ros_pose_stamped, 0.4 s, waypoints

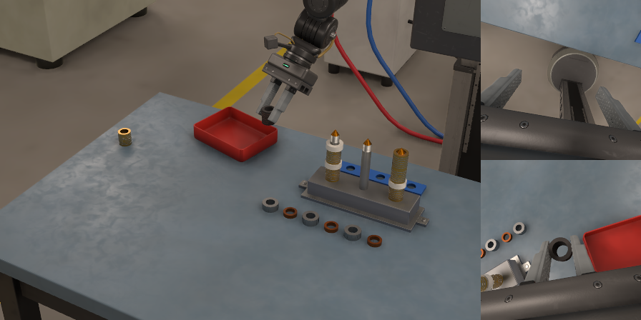R 506 -367 985, 59 -24 -77, -38 -92 0, 29. L 347 215 1117, 0 0 -100, 0 -100 0, 110. Base. Camera 1846 272 1851, -74 -39 -55, -46 89 -1
right_pose: {position: {x: 0.5055, y: -0.3669, z: 0.9854}, orientation: {x: 0.922, y: -0.185, z: 0.335, w: 0.066}}
right_gripper: {position: 0.0289}
left_pose: {position: {x: 0.3468, y: 0.2152, z: 1.1170}, orientation: {x: -1.000, y: -0.001, z: 0.000, w: 0.000}}
left_gripper: {position: 0.1100}
base: {forward: 0.0000, left: 0.0000, turn_left: 0.000}

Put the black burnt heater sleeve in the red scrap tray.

right_pose: {position: {x: 0.4501, y: -0.4709, z: 0.9279}, orientation: {x: 0.906, y: -0.247, z: 0.333, w: 0.089}}
right_gripper: {position: 0.0210}
left_pose: {position: {x: 0.3463, y: 0.2152, z: 1.1172}, orientation: {x: -1.000, y: -0.001, z: 0.000, w: 0.000}}
